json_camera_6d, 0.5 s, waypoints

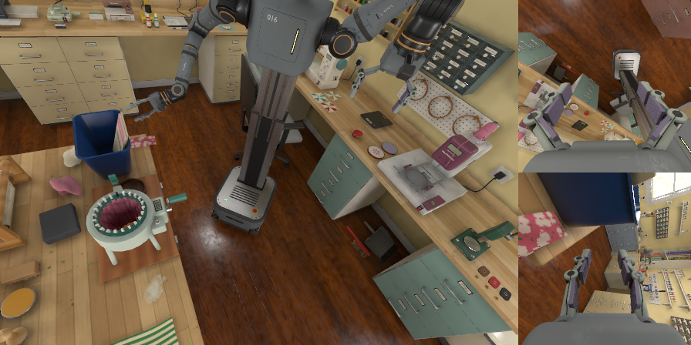R -585 -279 1089, -87 47 -12, -28 -70 -66, 47. L 305 -185 626, -18 61 77, -93 -36 7, 106. Camera 1756, 18 -61 -77
{"right": {"position": [-0.585, -0.279, 1.089], "rotation": [0.399, 0.541, -0.741, -0.284, -0.695, -0.660], "gripper": 0.047}, "left": {"position": [0.305, -0.185, 0.626], "rotation": [-0.323, 0.701, -0.635, -0.929, -0.363, 0.072], "gripper": 0.106}}

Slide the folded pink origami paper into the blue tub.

{"right": {"position": [-0.470, -0.231, 1.127], "rotation": [0.704, 0.621, -0.343, 0.020, -0.500, -0.866], "gripper": 0.050}, "left": {"position": [0.306, -0.184, 0.626], "rotation": [-0.323, 0.701, -0.636, -0.929, -0.364, 0.071], "gripper": 0.106}}
